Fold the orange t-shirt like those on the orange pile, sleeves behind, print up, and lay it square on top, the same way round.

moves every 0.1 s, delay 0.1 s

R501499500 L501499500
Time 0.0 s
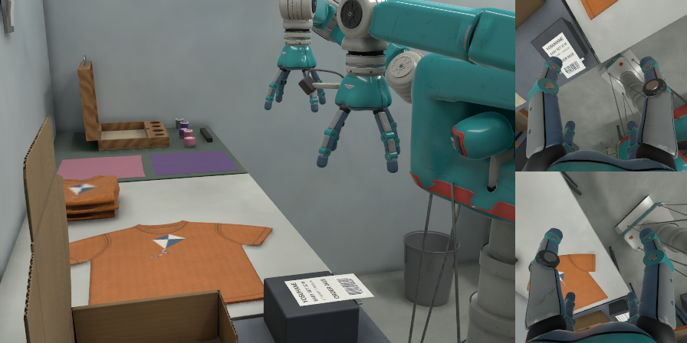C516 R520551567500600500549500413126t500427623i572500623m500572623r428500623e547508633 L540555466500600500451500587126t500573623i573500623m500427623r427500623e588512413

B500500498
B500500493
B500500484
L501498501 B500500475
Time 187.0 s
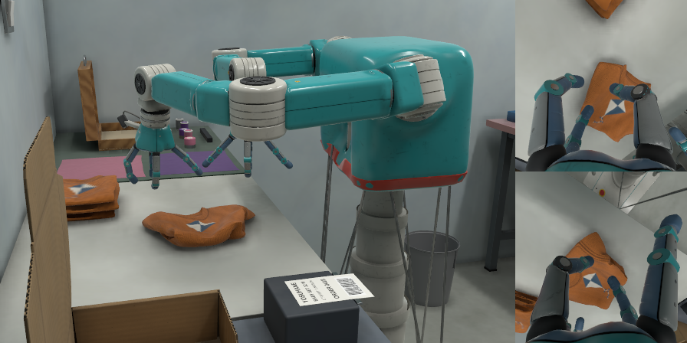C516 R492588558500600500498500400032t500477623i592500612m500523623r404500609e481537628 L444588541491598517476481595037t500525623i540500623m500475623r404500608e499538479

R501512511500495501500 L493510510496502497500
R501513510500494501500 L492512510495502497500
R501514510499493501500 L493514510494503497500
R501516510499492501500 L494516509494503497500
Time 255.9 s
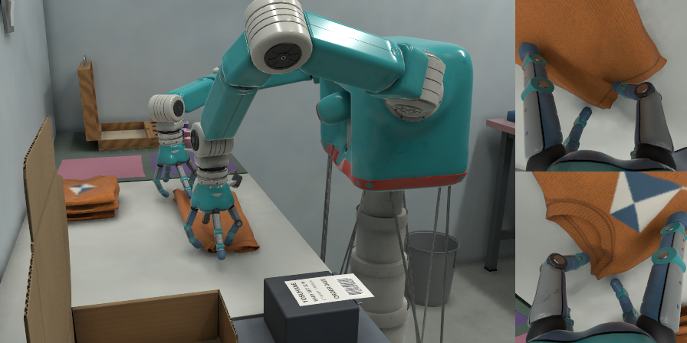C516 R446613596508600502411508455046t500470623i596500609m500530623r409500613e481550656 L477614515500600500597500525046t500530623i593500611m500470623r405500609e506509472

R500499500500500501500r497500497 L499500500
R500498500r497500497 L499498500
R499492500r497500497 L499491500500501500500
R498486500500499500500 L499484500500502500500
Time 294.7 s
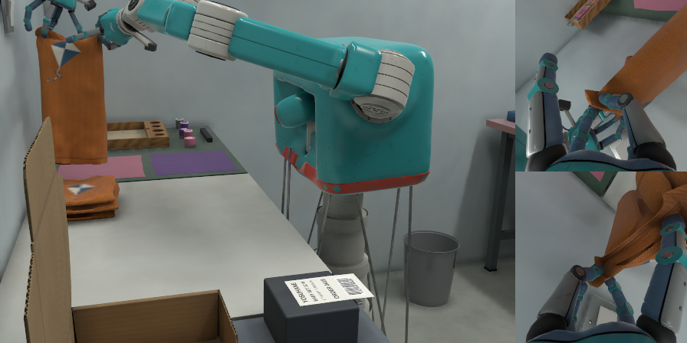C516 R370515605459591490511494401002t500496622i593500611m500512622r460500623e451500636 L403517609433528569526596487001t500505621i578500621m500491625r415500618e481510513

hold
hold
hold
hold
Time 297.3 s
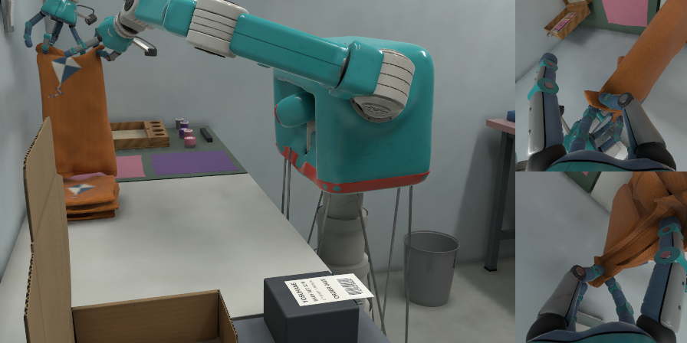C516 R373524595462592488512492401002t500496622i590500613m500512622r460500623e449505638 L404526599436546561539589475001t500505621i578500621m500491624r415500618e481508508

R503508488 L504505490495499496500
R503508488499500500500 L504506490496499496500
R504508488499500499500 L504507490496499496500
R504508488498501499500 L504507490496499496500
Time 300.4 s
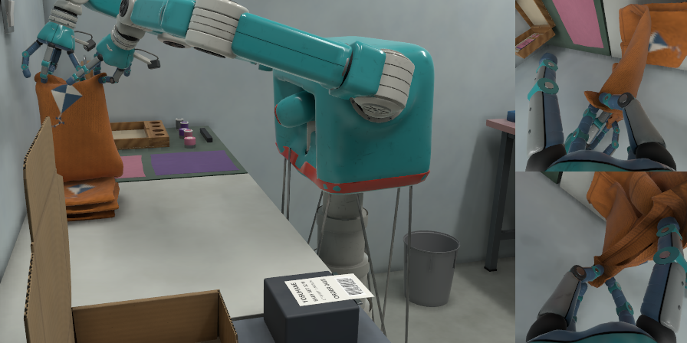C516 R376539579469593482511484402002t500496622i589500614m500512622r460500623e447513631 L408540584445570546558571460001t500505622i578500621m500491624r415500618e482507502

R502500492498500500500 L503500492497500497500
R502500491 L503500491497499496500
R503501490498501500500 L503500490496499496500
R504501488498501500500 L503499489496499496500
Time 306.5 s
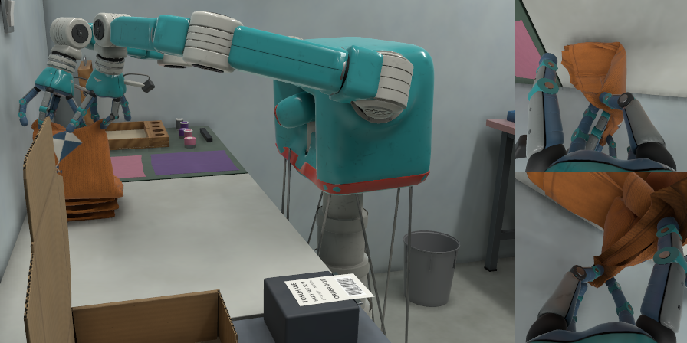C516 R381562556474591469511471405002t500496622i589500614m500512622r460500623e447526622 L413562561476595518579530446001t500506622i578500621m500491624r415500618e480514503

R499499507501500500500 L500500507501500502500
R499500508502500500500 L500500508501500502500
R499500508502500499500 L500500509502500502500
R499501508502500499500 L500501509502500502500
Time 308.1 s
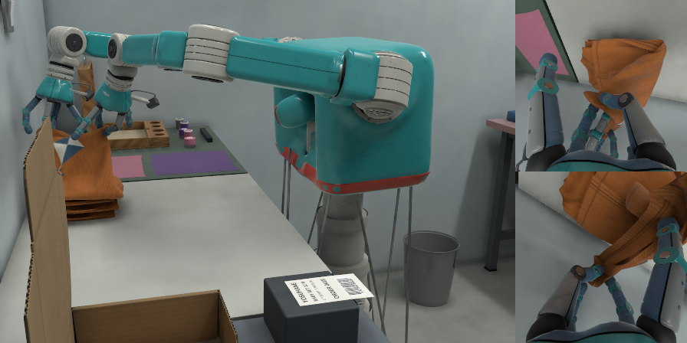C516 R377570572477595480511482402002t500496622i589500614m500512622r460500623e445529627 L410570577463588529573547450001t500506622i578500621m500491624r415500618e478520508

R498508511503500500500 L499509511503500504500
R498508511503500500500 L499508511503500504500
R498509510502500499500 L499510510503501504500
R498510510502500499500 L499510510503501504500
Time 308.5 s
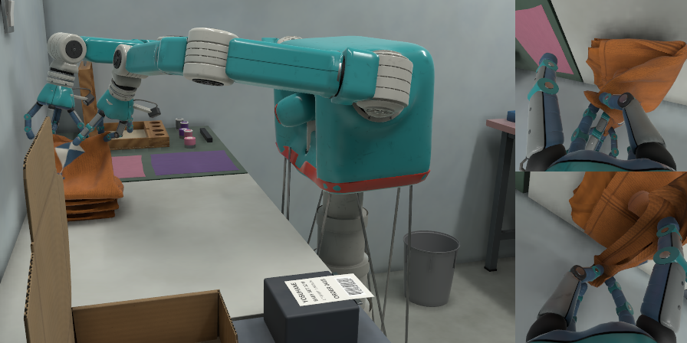C516 R376574577478596484511486402002t500496622i589500614m500512622r460500623e445530629 L409575582458585532570553452001t500506622i578500621m500491624r415500618e478521510

R499510510502500500500 L499510510503501504500
R498509510502500500500 L499509510503500504500
R498509510502500500500 L499509510503500504500
R499509509502500500500 L500509510503501503500
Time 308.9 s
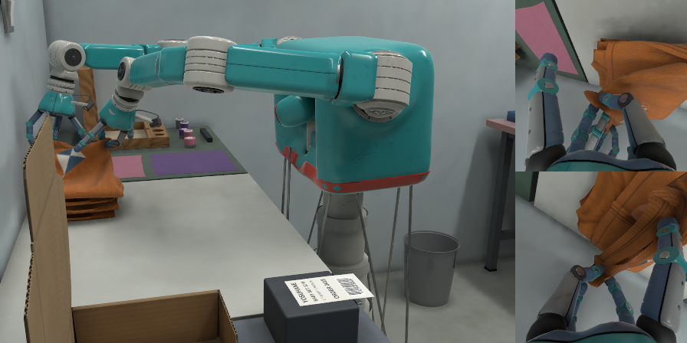C516 R375579581479597486511489401002t500496622i589500614m500512622r460500623e444532631 L408580586453581536566559454001t500506622i578500621m500491624r415500618e478525511

R498509509502501500500 L500509509503501503500
R498509509502501500500 L499509509502500503500
R499508509502500500500 L500509509502500503500
R498508509 L499508510502500503500
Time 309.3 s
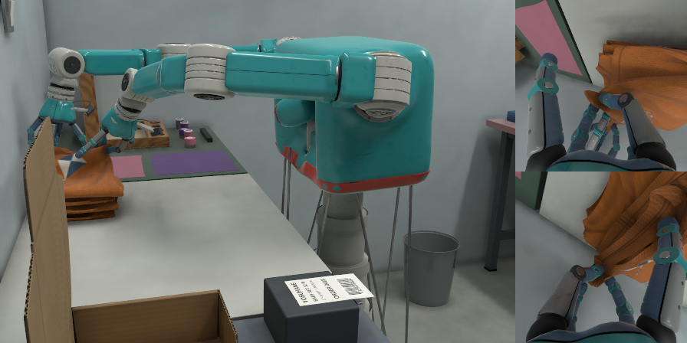C516 R374584585479597490511492401002t500496622i589500613m500512622r460500623e444535632 L407584591450577540563564456001t500505622i578500621m500491624r415500618e478529513

R498508508501500500500 L499508509502501502500
R499507507502500500500 L500508507502501502500
R500506505 L500507504
R500505503501501500500 L501506503501500502500
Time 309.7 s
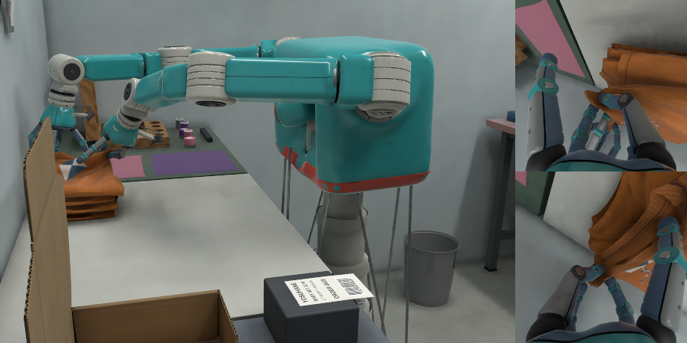C516 R373588589479598492512494401002t500496622i590500613m500512622r460500623e444537633 L406589594448574543561567458001t500505622i578500621m500491624r415500618e478532516

R500504502501501499500 L501505502
R501504499 L501503500500500500500
R501503498 L501503499
R501503499 L501503499
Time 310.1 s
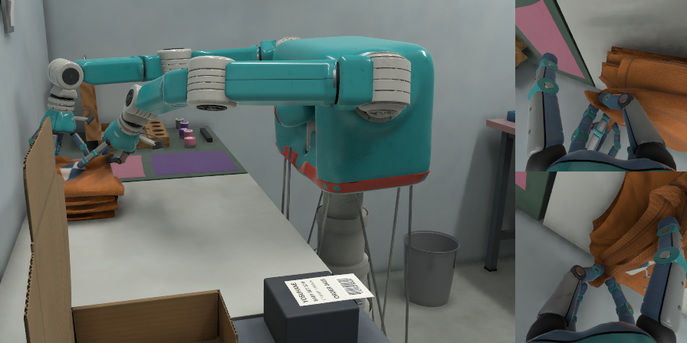C516 R372591589480598493511495401002t500496622i590500613m500512622r460500623e445538631 L406591595447573543560568459001t500505622i578500621m500491624r415500618e478534517

R501502498500500500500 L501502499499500499500
R502502498 L501501498
hold
R501499500
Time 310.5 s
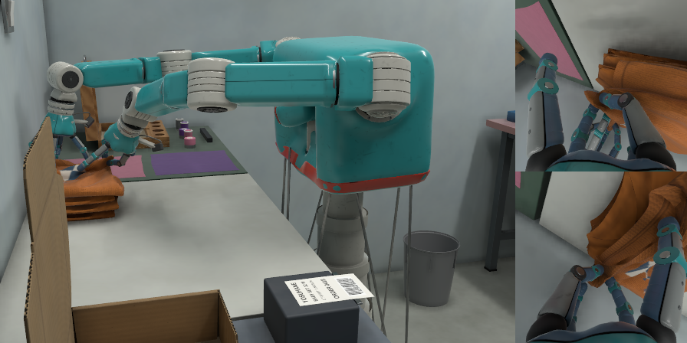C516 R373592589481598493511495401002t500496622i590500613m500512622r460500623e445539630 L406593594448574543561567458001t500505622i578500621m500491624r415500618e478535517

L501499500
hold
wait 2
R501500501 L501500501
R500501501 L501503501
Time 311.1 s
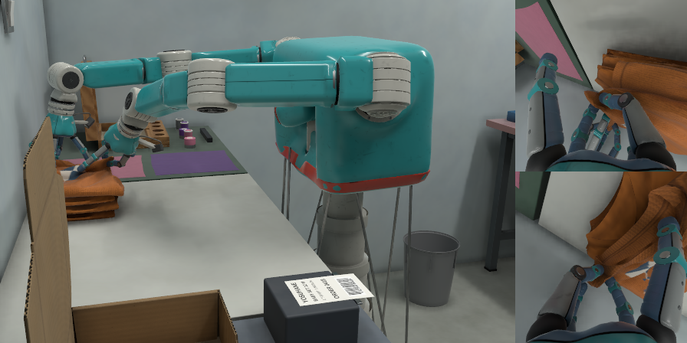C516 R373593589481598493511495401002t500496622i590500613m500512622r460500623e445539630 L406593594448574543561567458001t500505622i578500621m500491624r415500618e478535517

R500502501 L501505501
R501502501 L501504501
hold
hold
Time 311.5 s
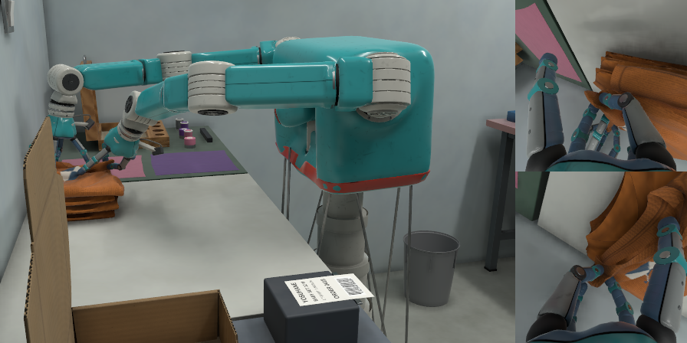C516 R373594589481598493511495401002t500496622i590500613m500512622r460500623e445540631 L406595594448574543561567458001t500505622i578500621m500491624r415500618e478536517

hold
Rt500512491
Rt500491499
Rt500491499
Rt500491498
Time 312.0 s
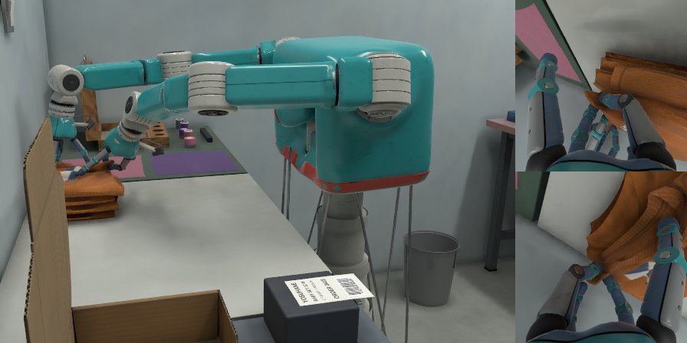C516 R373594589481598493511495401001t500489624i590500613m500504619r460500623e445540631 L406596595448574543561567458001t500505622i578500621m500491624r415500618e478536517

Rt500488498
Rt500485499
Rt500486500
Rt500492500
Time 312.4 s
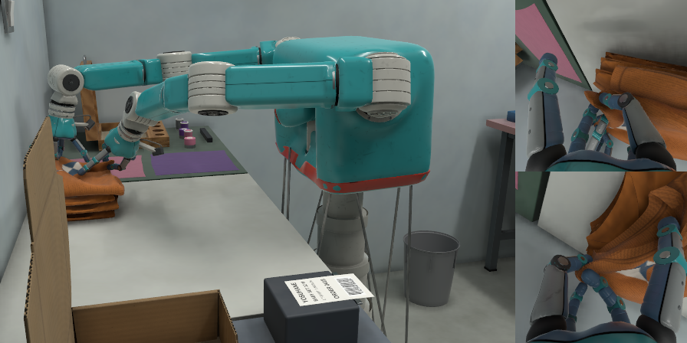C516 R373594589481598493511495401000t500472623i590500613m500479596r460500623e445540631 L406596595448574543561567458001t500505622i578500621m500491624r415500618e478536517

Rt500499499
Rt500502499
Rt500504498
Rt500504498
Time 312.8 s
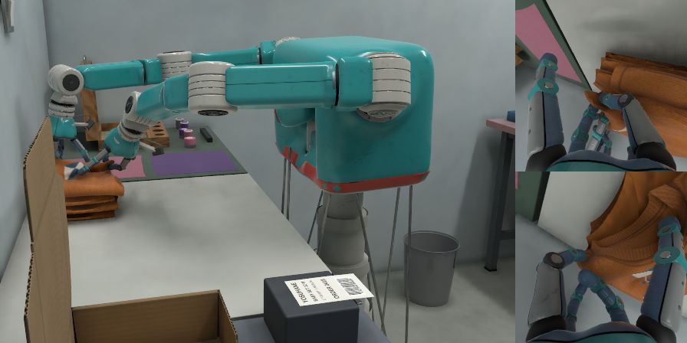C516 R372594589480598493511495401000t500466622i590500613m500477592r460500623e445540631 L406596595448574543561567458001t500505622i578500621m500491624r415500618e478536517

Rt500503498
Rt500502498
Lm500526480
Lm500493500
Lm500493500
Lm500493500
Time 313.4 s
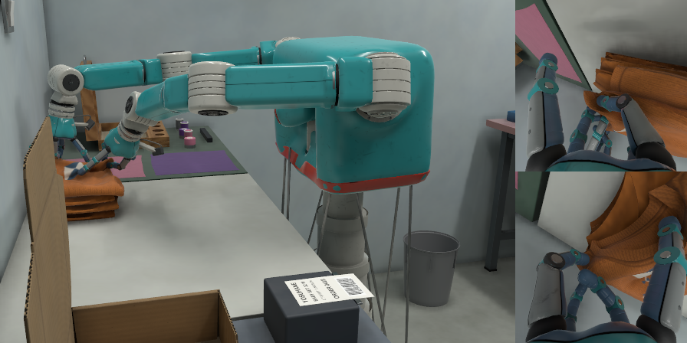C516 R373594589481598493511495401000t500470619i590500613m500476592r460500623e445540631 L406596595448574543561567458000t500494615i578500621m500483626r415500618e478536517

Lm500493499
Lm500493499
Lm500493499
Lm500493499
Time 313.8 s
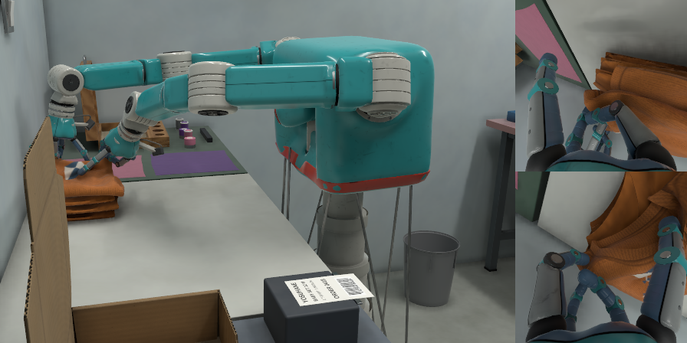C516 R373594589481598493511495401000t500470619i590500613m500476592r460500623e445540631 L406596595448574543561567458000t500481602i578500621m500476625r415500618e478536517

Lm500492499
Lm500491499
Lm500492500
Lm500495500
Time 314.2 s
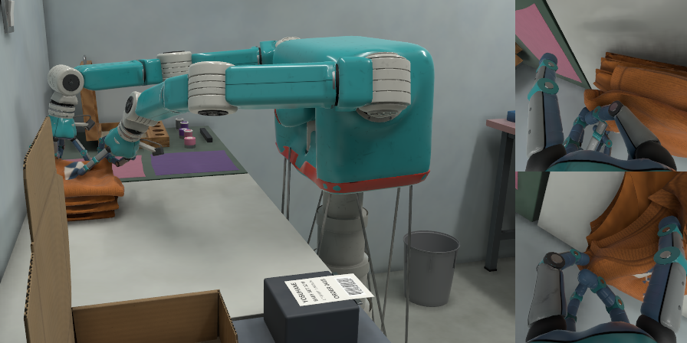C516 R373594589480598493511495401000t500470619i590500613m500476592r460500623e445540631 L406596595448574543561567458000t500481602i578500621m500468623r415500618e478536517

hold
hold
R500496500 L501496500
R500493501 L501493500500500501500
R501491501 L501491500501500501500
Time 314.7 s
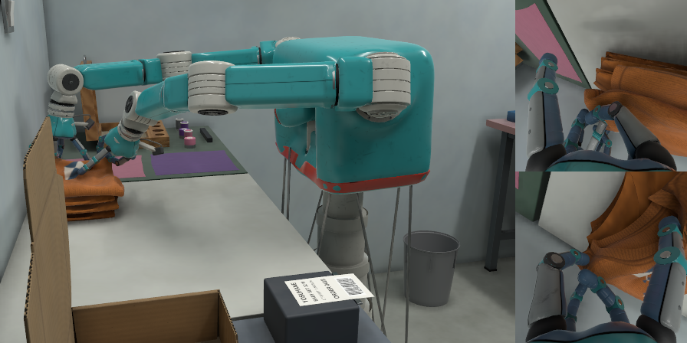C516 R372593589481598493511495401000t500470619i590500613m500476592r460500623e445539630 L406595595448574543561567458004t500481602i578500621m500464624r415500618e478536517

R501491502 L501490500501500501500
R501490503 L501489500
R501489504e498493504 L501488500500500501500
R501488504e498491504 L501487500501500501500
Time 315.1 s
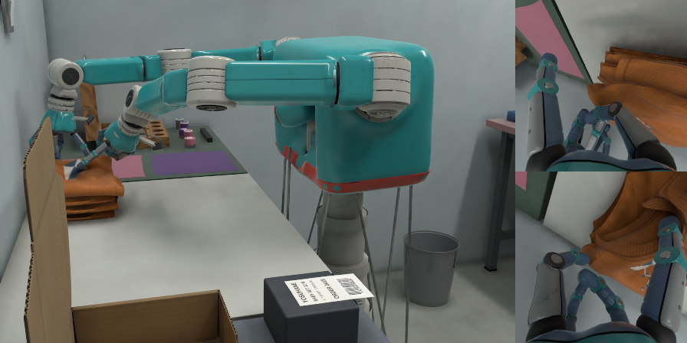C516 R372590590481598493511495401000t500470619i590500613m500476592r460500623e445538632 L406591594447573543560569459004t500481602i578500621m500464624r415500618e478534516

R501488505 L501486500501500501500
R502487506 L501485499
R501485507500501499500 L502484499499499500500
R501484509500502499500 L503483497498499498500
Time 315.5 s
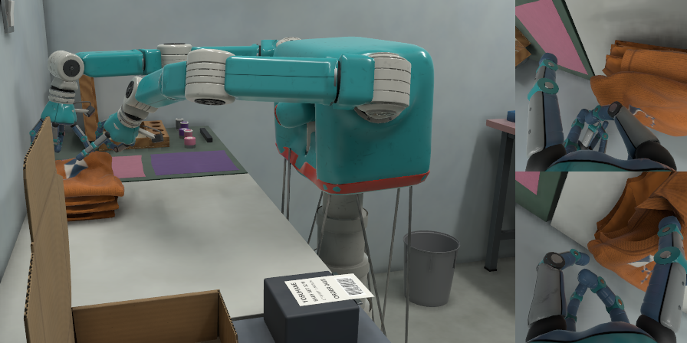C516 R372585592481598493511495401000t500470619i590500613m500476592r460500623e444535635 L406585594446572544559569459004t500481602i578500621m500464624r415500618e478531514

R502484511500502499500 L504481494497500496500
R502484514500502500500 L505481491497500496500
R502483517500502500500 L506480490497499496500
R503482518499502499500 L507480488497499496500
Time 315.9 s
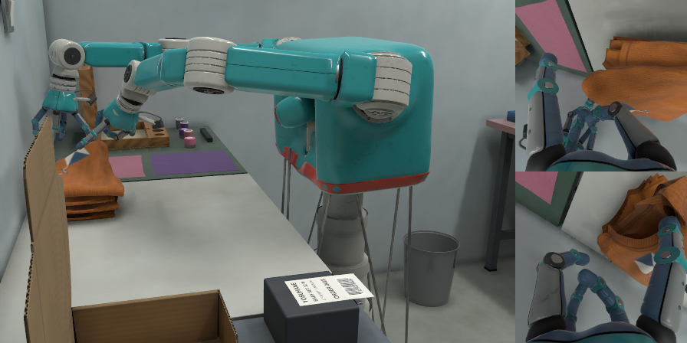C516 R373579598481598494508495400000t500470619i590500613m500476592r460500623e444531639 L408578591449576540563565457004t500481602i578500621m500464624r415500618e478525513

R503483518499503499500 L507480487497499496500
R503484517500503499500 L508482487497500496500
R504485516500502499500 L507483488497500496500
R505487516500503499500 L506484489496499495500
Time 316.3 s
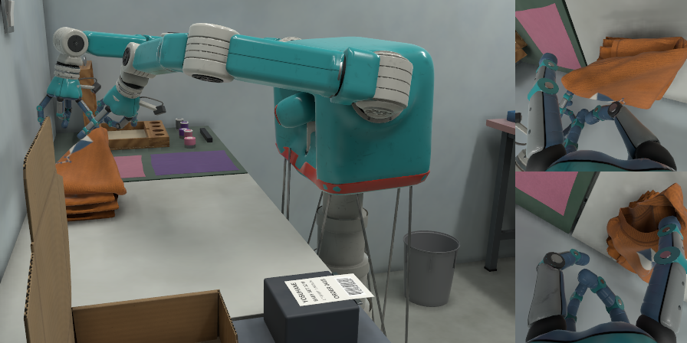C516 R374572605482598494503494400000t500470619i590500613m500476592r460500623e444528646 L411570585454581536567559454004t500481602i578500621m500464624r415500618e478519508

R505489515499503498500 L506485490495500494500
R506490515499503497500 L505486490495500494500
R507490514499503497500 L505487490496500494500
R507491513499503498500 L504489490496500494500
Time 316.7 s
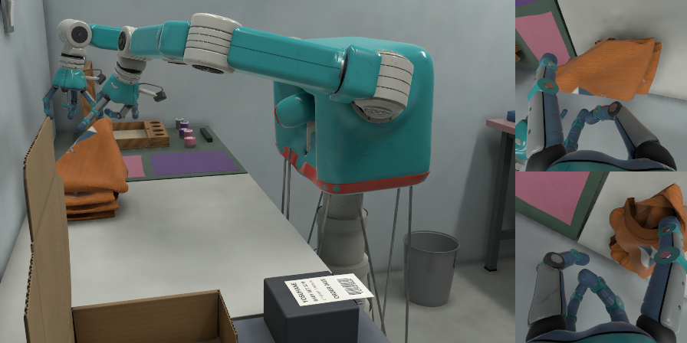C516 R376568612485599493499493400000t500470619i590500613m500476592r460500623e445526652 L413565580461587530572549451004t500481602i578500621m500464624r415500618e479515508

R507493512499503498500 L504490491496500494500
R507494511499502498500 L504491492496500495500
R507494511500502498500 L504491493496500496500
R507494510500502498500 L504492493497499496500
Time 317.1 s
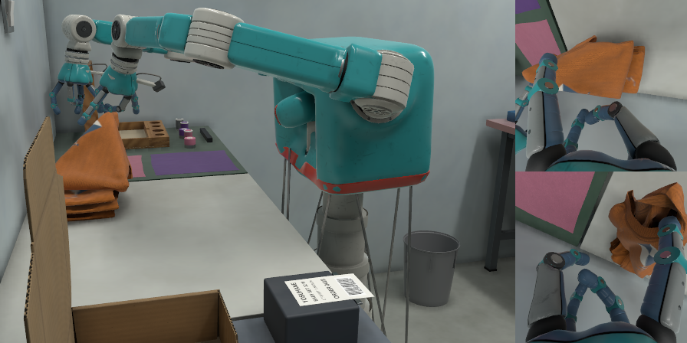C516 R379565617488599492495492400000t500470619i590500613m500476592r460500623e446526658 L414561576468591525575540448004t500481602i578500621m500464624r415500618e480513509

R506495507499502499500 L503494494497500496500
R503497505 L502496496
R502498502
hold
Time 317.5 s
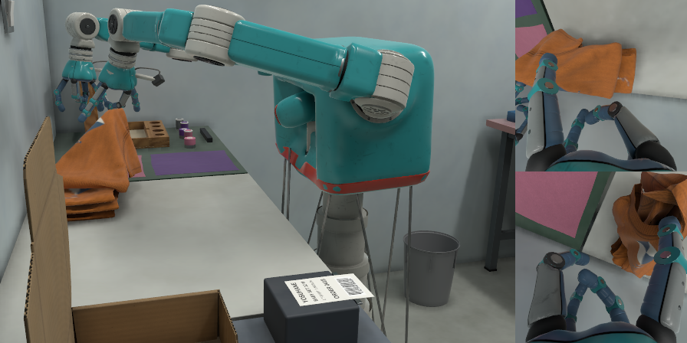C516 R380564620489599492492491401000t500470619i590500613m500476592r460500623e447525661 L415559574472594522577535447004t500481602i578500621m500464624r415500618e480512510

hold
hold
hold
L500499500
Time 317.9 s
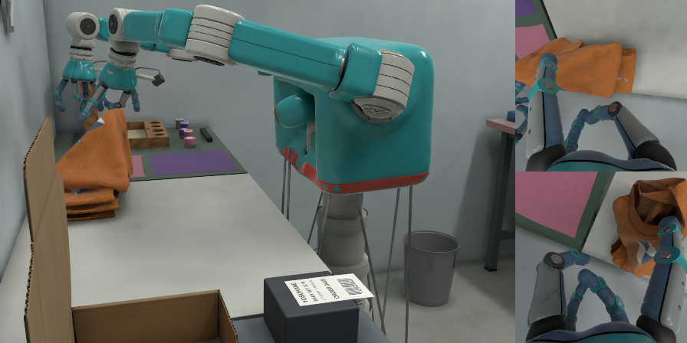C516 R381564619489599492492491401000t500470619i590500613m500476592r460500623e447525661 L415559574472594522577535447004t500481602i578500621m500464624r415500618e480512510

hold
hold
L501499500
hold
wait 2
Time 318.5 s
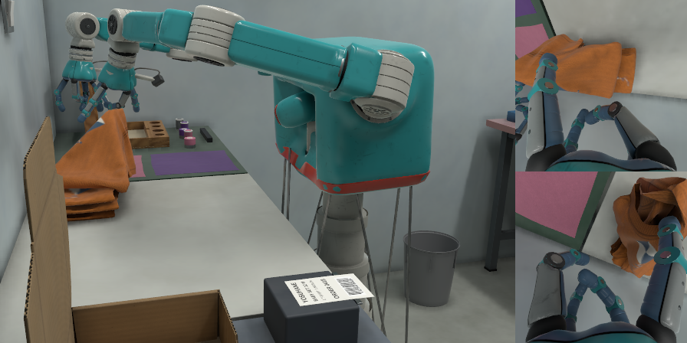C516 R381564619489599492492491401000t500470619i590500613m500476592r460500623e447525661 L415560574472594522577535447004t500481602i578500621m500464624r415500618e480512510

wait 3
R501499501500501498500 L504497495500498499500t500523516i518500488m500509500r488500491
R502500501500502497500 L508495490499496498500t500546521m500507500
R504500500501502496500 L510494487499495498500t500542518
R504500501501502496500 L511495487499495498500t500529508r494500495
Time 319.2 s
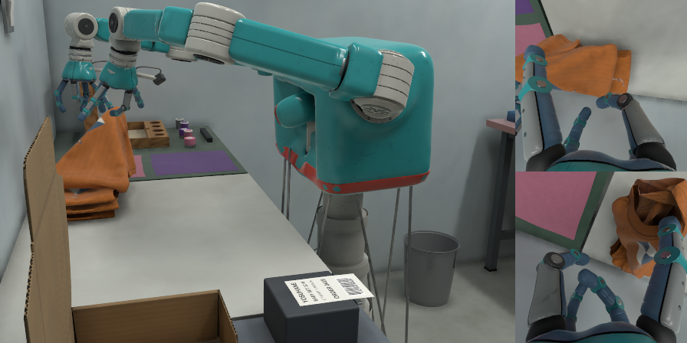C516 R381565620492599492490492401000t500470619i590500613m500476592r460500623e447525660 L417559571473594520580533450027t500510620i592500612m500470624r408500612e480511507

R504500502500503496500 L512494485499495498500t500512502r497500497
R504501502500504495500 L513494483499494497500t500505500
R505501501501504495500 L515494482498494497500
R506500501501503495500 L516495480498494497500
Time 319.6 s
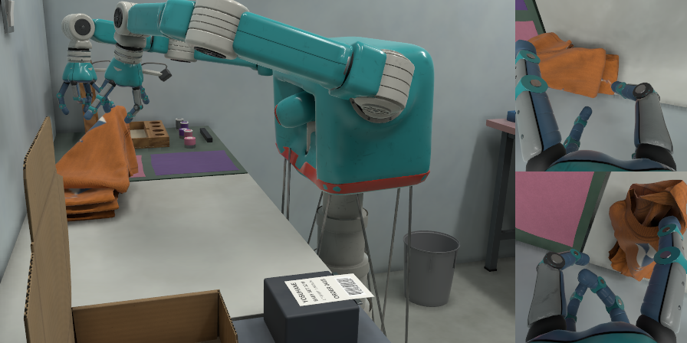C516 R383566620499600493485493401000t500470619i590500613m500476592r460500623e446525658 L422557564475595516585530456045t500529624i596500609m500471624r405500609e482507500

R506500501500504494500 L518495478499493497500
R506500501500504494500 L519495476499492496500
R506500500501504494500 L520495474498492496500
R507500501501504493500 L521496473498492496500e511488478
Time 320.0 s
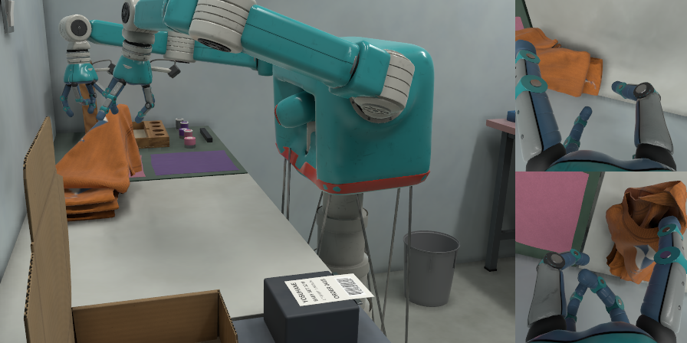C516 R385566620507600494479495402000t500470619i590500613m500476592r460500623e446526656 L430555553478597511591525465045t500529623i596500609m500471624r404500609e485504491

R508500501501505493500 L522497472498492496500
R508499501501505493500 L523497471499492496500
R508499501500505493500 L524498469499491496500
R508499500498507494500 L525499468499491497500
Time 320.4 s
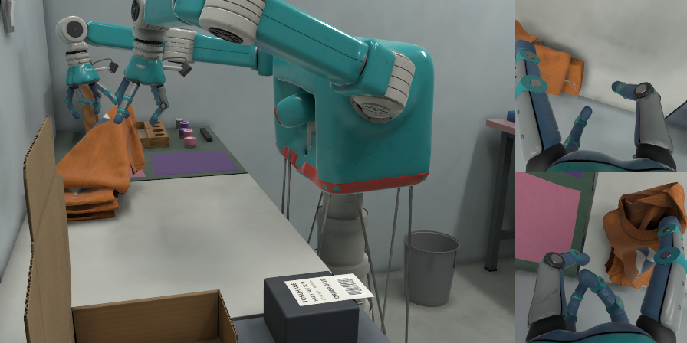C516 R388567621517598494471499404000t500470619i590500613m500476592r460500623e445526652 L439555540482598506595519477045t500529623i596500609m500471624r404500608e490499480

R509499500497508494500 L526499468499491498500
R510498501497508494500 L527499467500491499500
R511498500497508494500e501500509 L527500465500491498500
R511498499497508494500 L527500465500492498500
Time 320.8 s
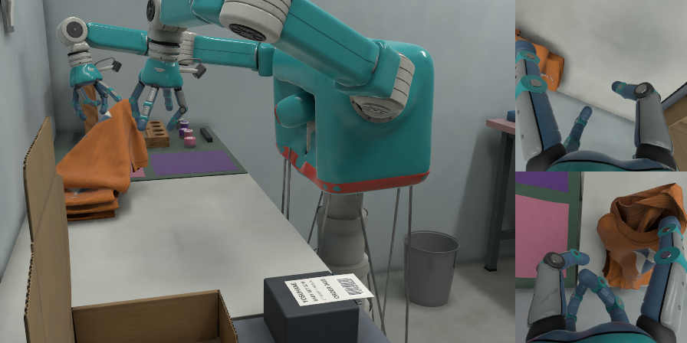C516 R392567620524596488461499408000t500470619i590500613m500476592r460500623e445527653 L449555528484599504598517488045t500529623i596500609m500471624r404500608e499498466

R511497498496508495500 L528501466500492498500e529497472
R511497498496508495500 L528501466499492498500
R511497498497508494500 L527501466499492499500
R511497497497507494500 L527502466500492499500
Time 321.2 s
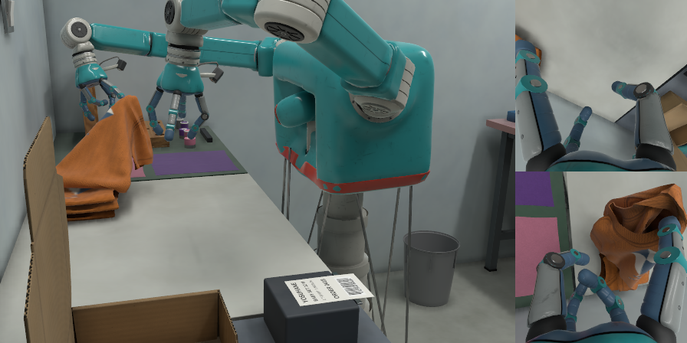C516 R397566619531593479449498414000t500470619i590500613m500476592r460500623e446528658 L462556510486599501599514502045t500529623i596500609m500471624r404500608e511497453

R511497497497507495500 L526502467500492498500
R511497498497507496500 L525502469499493498500
R510497498497506496500 L524502471499494499500
R510497497497505496500 L523502472500494499500e533503486
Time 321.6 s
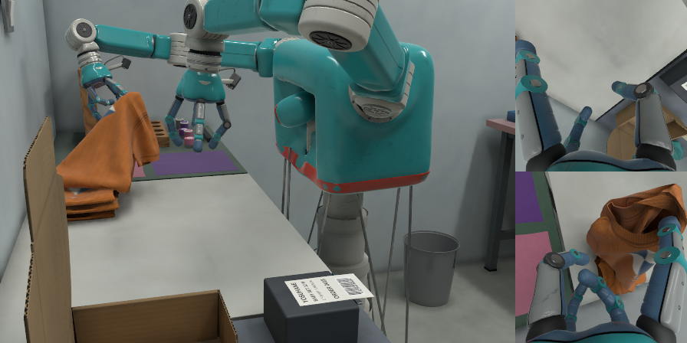C516 R401566618534590472440498420000t500470619i590500613m500476592r460500623e447530663 L473557496488599499598512513045t500529623i596500609m500471624r404500608e526499443

R509496497498505496500 L521502474500494499500
R508496498498505496500 L520502477500495499500
R508498498498505497500 L518503478500496499500
R507498498498504498500 L516502481499496499500
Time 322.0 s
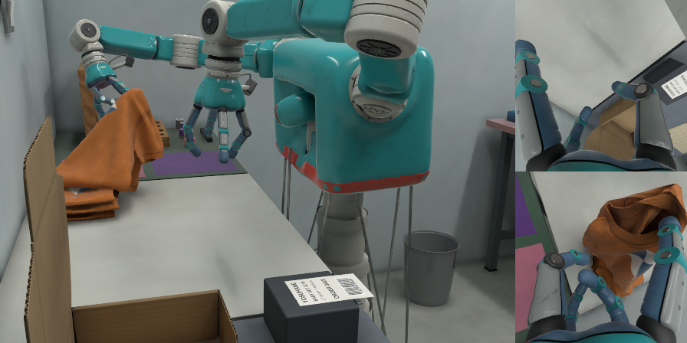C516 R405565616537586466434499425000t500470619i590500613m500476592r460500623e448531666 L482559485489599499597511521045t500529623i596500609m500471624r404500608e540501437

L510500489
hold
R501499500500500499500
hold
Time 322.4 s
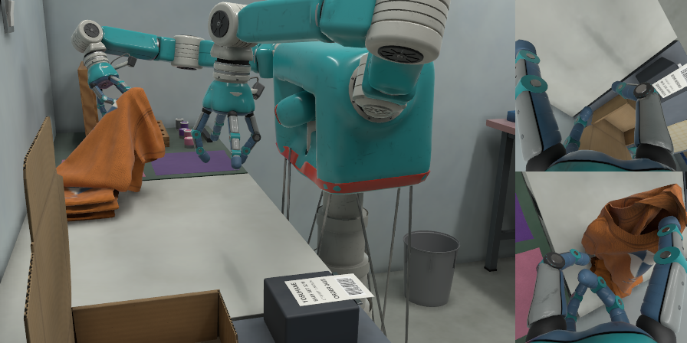C516 R406564616537586464432499427000t500470619i590500613m500476592r460500623e449532668 L485560480490599497597511524045t500529623i596500609m500471624r404500608e546503435

hold
hold
hold
hold
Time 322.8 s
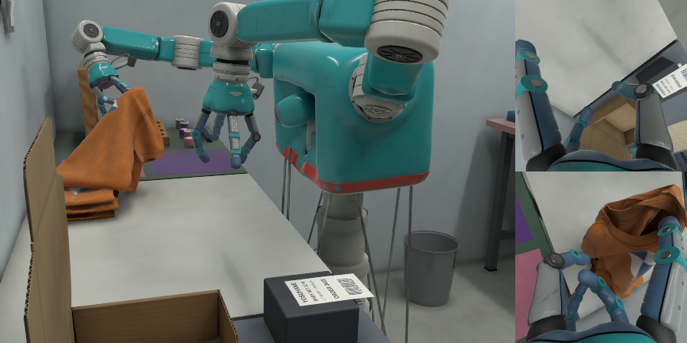C516 R406565616538585464432500427000t500470619i590500613m500476592r460500623e449532668 L485560481490599497597510524045t500529623i596500609m500471624r404500608e546503435

hold
hold
hold
hold
hold
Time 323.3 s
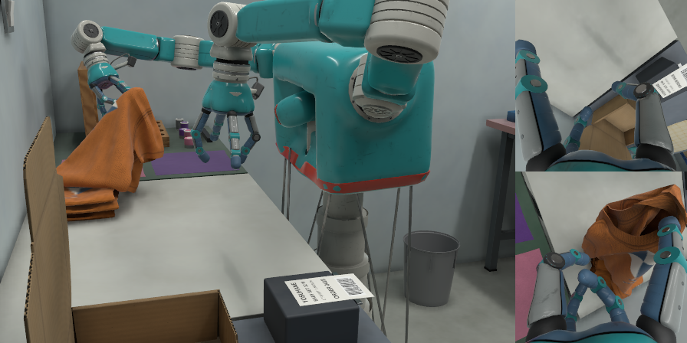C516 R406565616538585464432500427000t500470619i590500613m500476592r460500623e449532668 L485560481490599497597510524045t500529623i596500609m500471624r404500608e546503435

hold
hold
R502497499499501499500
R503495497497503498500
R504494495497504498500
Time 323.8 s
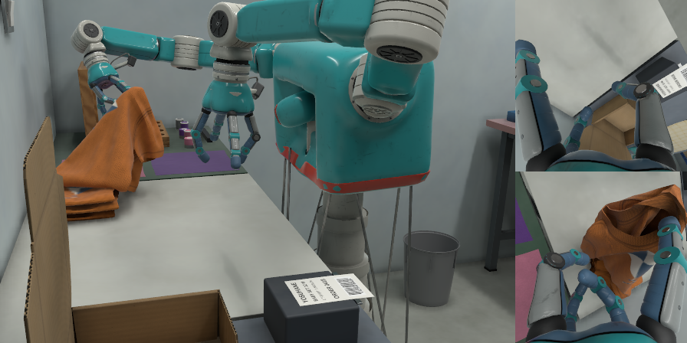C516 R406564615539584463431500428000t500470619i590500613m500476592r460500623e449532668 L485560481490599497597510524045t500529623i596500609m500471624r404500608e546503435

R504494495497504498500
R504493494496505497500 L501499500
R505492494496505497500
R505491494496505497500
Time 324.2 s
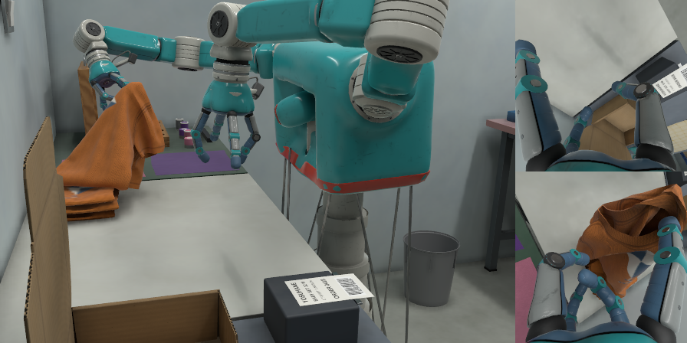C516 R408562612539581456426499433000t500470619i590500613m500476592r460500623e449533670 L485560481490599497597510524045t500529623i596500609m500471624r404500608e546503435

R506491493495505496500
R506491492495506496500
R506490491495506496500
R507488490495506496500
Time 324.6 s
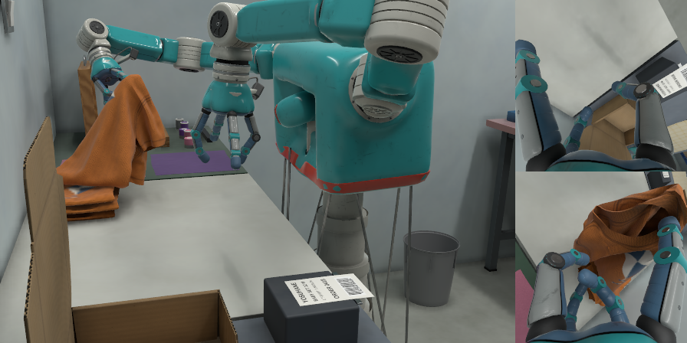C516 R410558609539576447420499439000t500470619i590500613m500476592r460500623e450534672 L485560481490599497597510524045t500529623i596500609m500471624r404500608e546503435

R507488490495507496500
R507488490494507496500
R507486490494507496500
R508484488496506497500
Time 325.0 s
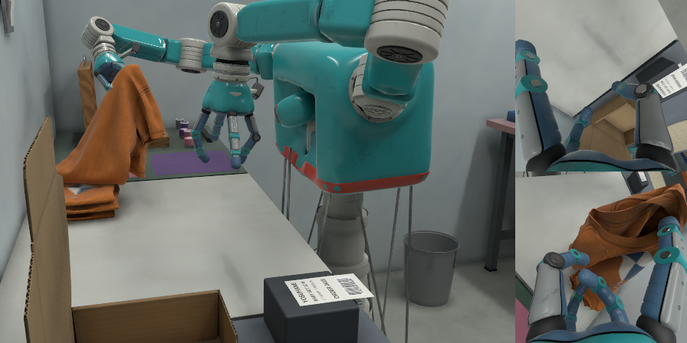C516 R412554604537569437415499448000t500470619i590500613m500476592r460500623e451535675 L485560481490599497597510524045t500529623i596500609m500471624r404500608e546503435

R508483486497506498500
R507481485498507499500e502491504
R505478485498507499500
R504475483498506499500
